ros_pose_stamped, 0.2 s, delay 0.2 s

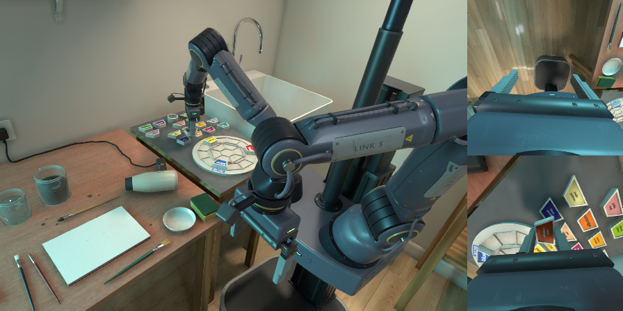R 112 -630 71, 1 -1 -100, -38 -93 0, 38. L 427 126 279, 0 0 -100, 0 -100 0, 110. Base. Camera 715 363 720, -55 -63 -55, -79 60 10
right_pose: {position: {x: 0.1119, y: -0.6297, z: 0.0708}, orientation: {x: 0.981, y: -0.192, z: 0.005, w: 0.002}}
right_gripper: {position: 0.0376}
left_pose: {position: {x: 0.4270, y: 0.1260, z: 0.2786}, orientation: {x: -1.000, y: 0.000, z: 0.001, w: 0.001}}
left_gripper: {position: 0.1100}
base: {forward: 0.0000, left: 0.0000, turn_left: 0.000}

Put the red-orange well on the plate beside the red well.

right_pose: {position: {x: 0.0140, y: -0.5562, z: 0.0712}, orientation: {x: 0.893, y: -0.450, z: 0.002, w: 0.002}}
right_gripper: {position: 0.0327}
left_pose: {position: {x: 0.4273, y: 0.1262, z: 0.2785}, orientation: {x: -1.000, y: 0.000, z: 0.000, w: 0.000}}
